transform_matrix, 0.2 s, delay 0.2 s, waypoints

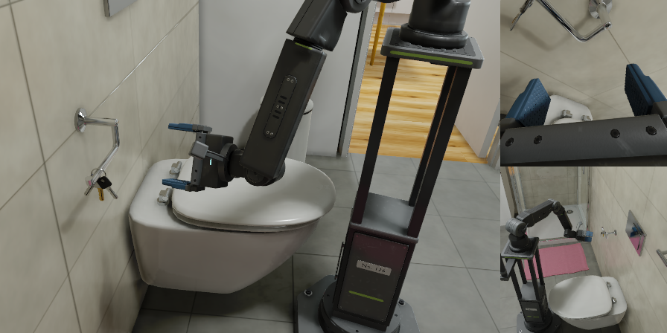R 419 359 259, 100 -2 -10, 8 -45 89, 94. Camera 69 1002 668, 26 -82 -51, -94 -33 5
matrix: 0.063 0.077 0.995 0.419 0.891 -0.454 -0.021 0.359 0.450 0.888 -0.097 0.259; gripper: 0.094

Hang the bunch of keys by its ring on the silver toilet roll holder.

done
